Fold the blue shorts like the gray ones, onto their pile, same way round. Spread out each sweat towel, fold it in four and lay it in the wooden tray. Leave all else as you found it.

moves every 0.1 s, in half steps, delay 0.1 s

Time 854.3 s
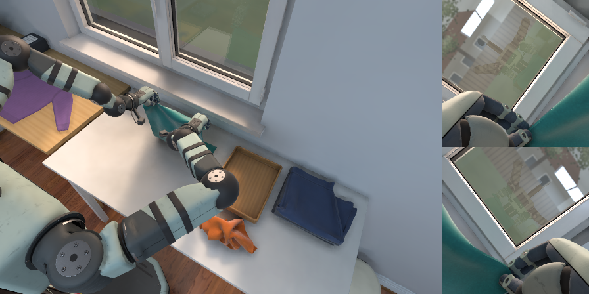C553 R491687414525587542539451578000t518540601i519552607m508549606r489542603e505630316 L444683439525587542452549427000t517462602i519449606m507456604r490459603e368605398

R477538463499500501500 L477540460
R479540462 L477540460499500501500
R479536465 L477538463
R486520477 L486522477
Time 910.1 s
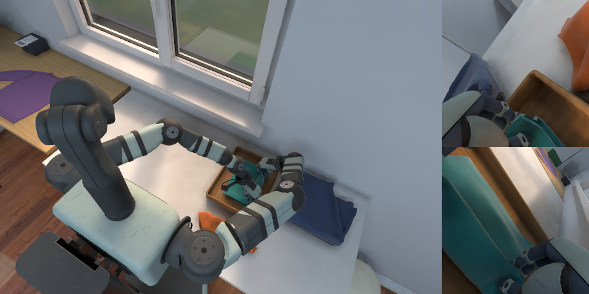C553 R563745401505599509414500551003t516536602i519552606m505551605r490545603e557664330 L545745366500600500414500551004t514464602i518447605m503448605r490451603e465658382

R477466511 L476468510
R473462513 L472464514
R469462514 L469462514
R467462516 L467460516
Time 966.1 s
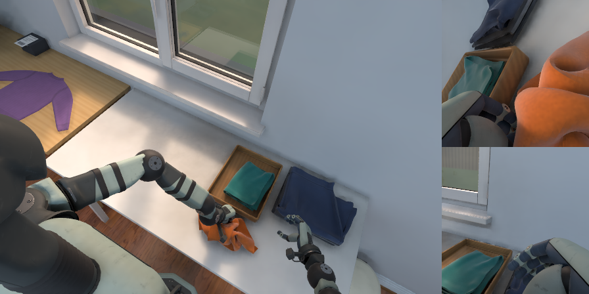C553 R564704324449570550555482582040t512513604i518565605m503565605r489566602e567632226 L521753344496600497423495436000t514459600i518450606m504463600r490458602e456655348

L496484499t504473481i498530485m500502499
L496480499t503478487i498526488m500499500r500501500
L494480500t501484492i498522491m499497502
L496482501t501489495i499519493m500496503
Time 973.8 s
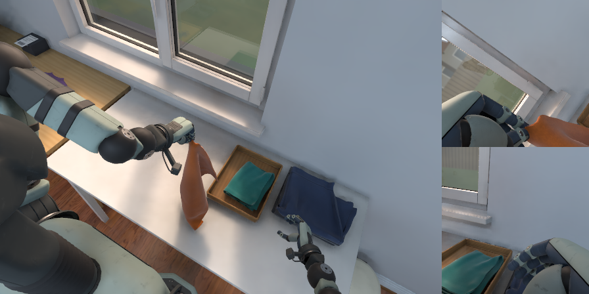C553 R564704324449570550555482582040t512513604i518565605m503565605r489566602e567633225 L484644363517594530445534424000t515458602i519450607m504468599r490461602e408572341

hold
hold
hold
hold
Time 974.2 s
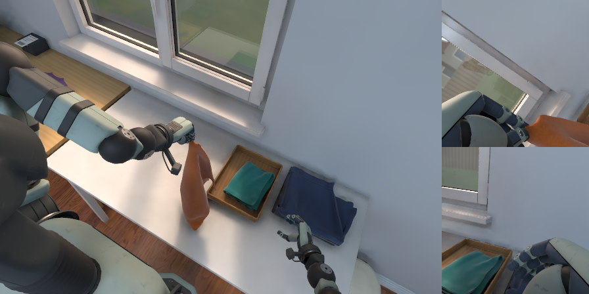C553 R564704324449570550555482582040t512513604i518565605m503565605r489566602e567633225 L484644363517594530445534424000t515458602i519450607m504468599r490461602e408572341

hold
hold
hold
hold
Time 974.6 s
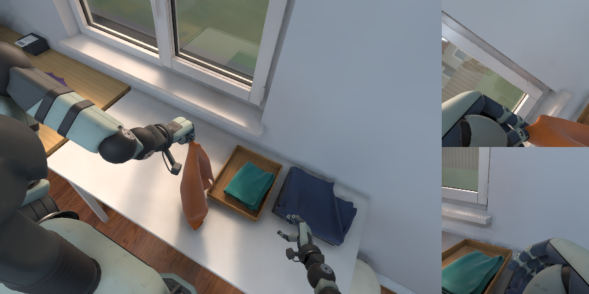C553 R564704324449570550555482582040t512513604i518565605m503565605r489566602e567633225 L484644363517594530445534424000t515458602i519450607m504468599r490461602e408572341

hold
hold
hold
hold
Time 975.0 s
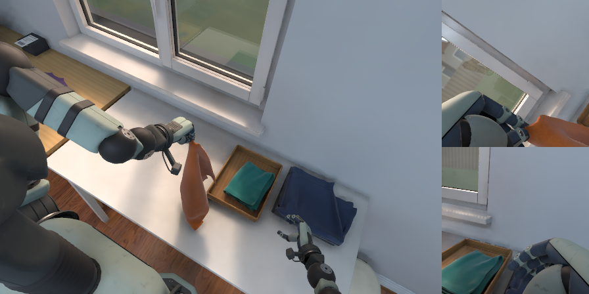C553 R564704324449570550555482582040t512513604i518565605m503565605r489566602e567633225 L484644363517594530445534424000t515458602i519450607m504468599r490461602e408572341

hold
hold
hold
hold
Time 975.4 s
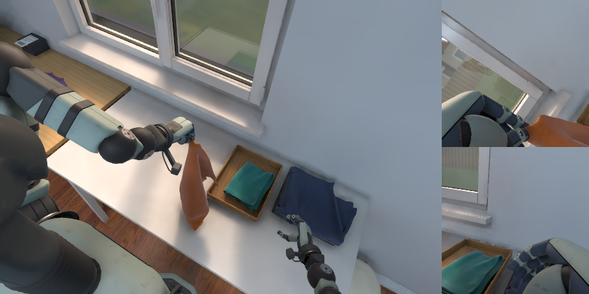C553 R564704324449570550555482582040t512513604i518565605m503565605r489566602e567633225 L484644363517594530445534424000t515458602i519450607m504468599r490461602e408572341

hold
hold
hold
hold
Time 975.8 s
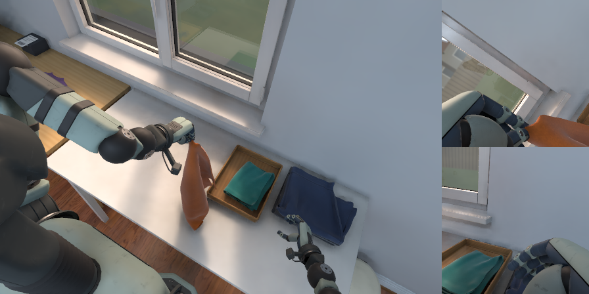C553 R564704324449570550555482582040t512513604i518565605m503565605r489566602e567633225 L484644363517594530445534424000t515458602i519450607m504468599r490461602e408572341

hold
hold
hold
hold
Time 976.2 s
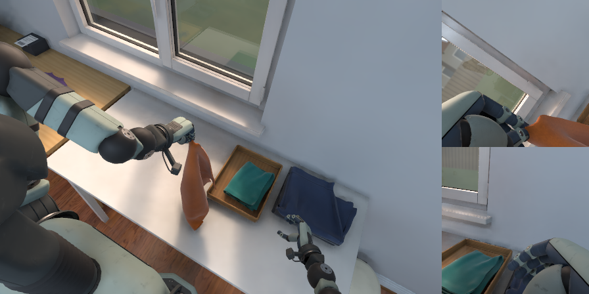C553 R564704324449570550555482582040t512513604i518565605m503565605r489566602e567633225 L484644363517594530445534424000t515458602i519450607m504468599r490461602e408572341

hold
hold
hold
hold
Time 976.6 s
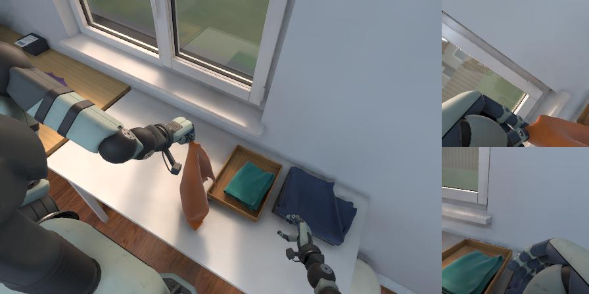C553 R564704324449570550555482582040t512513604i518565605m503565605r489566602e567633225 L484644363517594530445534424000t515458602i519450607m504468599r490461602e408572341

hold
hold
hold
hold
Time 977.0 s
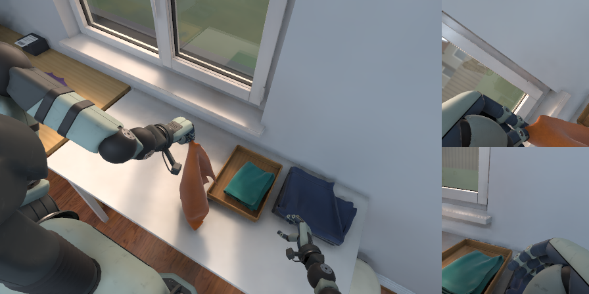C553 R564704324449570550555482582040t512513604i518565605m503565605r489566602e567633225 L484644363517594530445534424000t515458602i519450607m504468599r490461602e408572341

hold
hold
hold
hold
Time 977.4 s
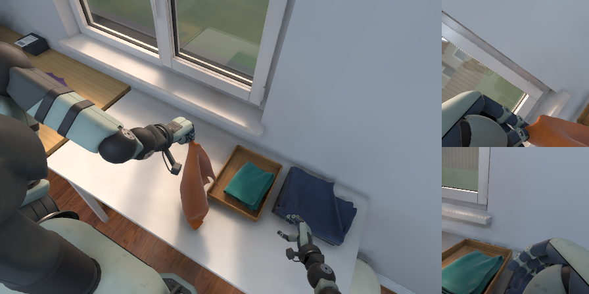C553 R564704324449570550555482582040t512513604i518565605m503565605r489566602e567633225 L484644363517594530445534424000t515458602i519450607m504468599r490461602e408572341

hold
hold
hold
hold
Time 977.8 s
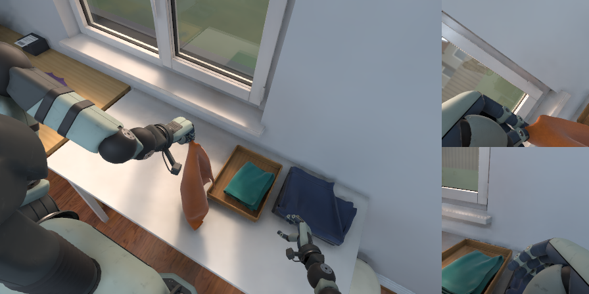C553 R564704324449570550555482582040t512513604i518565605m503565605r489566602e567633225 L484644363517594530445534424000t515458602i519450607m504468599r490461602e408572341

hold
R486498506503502503500
R473498513504504507500
R458500520504506513500
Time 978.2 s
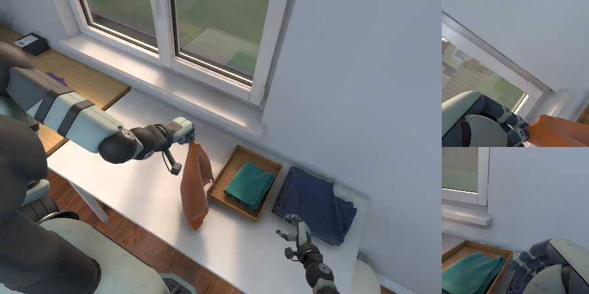C553 R562704325448568551556482581040t512513604i518565605m503565605r489566602e567633226 L484644363517594530445534424000t515458602i519450607m504468599r490461602e408572341

R448500527506508514500
R438502534509510517500
R432502537511512520500
R428502538510512521500
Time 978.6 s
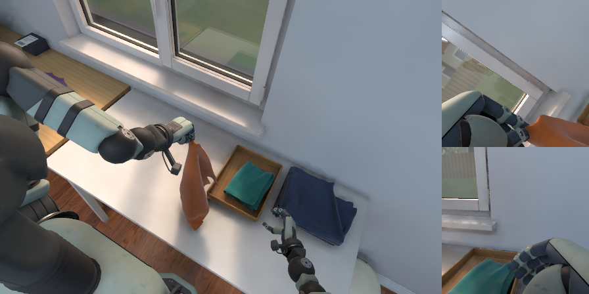C553 R551704332444559558563485576040t512513604i518565605m503565605r489566602e568634234 L484644363517594530445534424000t515458602i519450607m504468599r490461602e408572341

R429502537510510521500
R429502537510510521500
R429502537509512520500
R428502538509512520500
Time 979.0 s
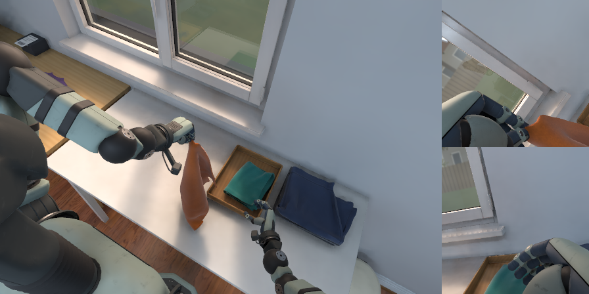C553 R536705340440545566571491570040t512513604i518565605m503565605r489566602e569640247 L484644363517594530445534424000t515458602i519450607m504468599r490461602e409572341

R429502537511510520500 L496498499
R434502535510510518500
R441502531509510517500e479552547
R455500523507508513500
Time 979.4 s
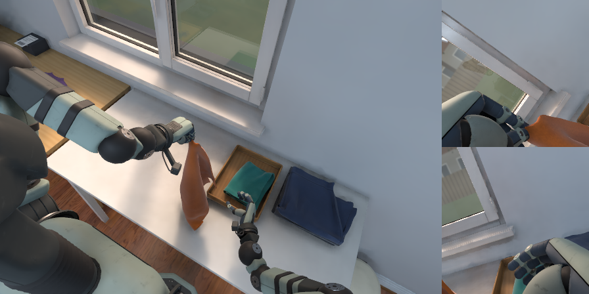C553 R522705349440532574577497564040t512513604i518565605m503565605r489566602e566650261 L484644363517594530445534424000t515458602i519450607m504468599r490461602e409572341

R466500514506506508500
R480498509
hold
R499500499500500500500
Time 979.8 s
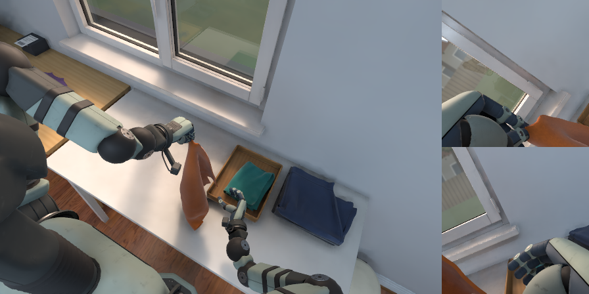C553 R516705352441526577579500561040t512513604i518565605m503565605r489566602e563657266 L484644363517594530445534424000t515458602i519450607m504468599r490461602e408572341

hold
hold
R499498499
hold
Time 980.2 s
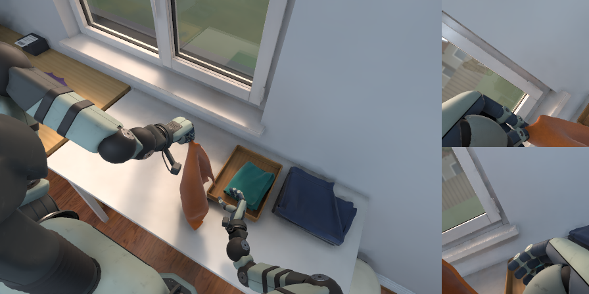C553 R516705352441526577579500561040t512513604i518565605m503565605r489566602e563657266 L484644363517594530445534424000t515458602i519450607m504468599r490461602e408572341

hold
hold
hold
hold
hold
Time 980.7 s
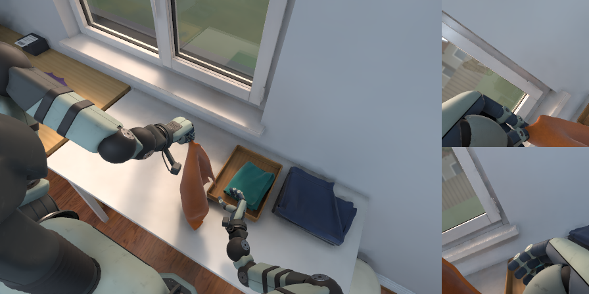C553 R516705352441526577579500561040t512513604i518565605m503565605r489566602e563657266 L484644363517594530445534424000t515458602i519450607m504468599r490461602e408572341

hold
hold
hold
hold
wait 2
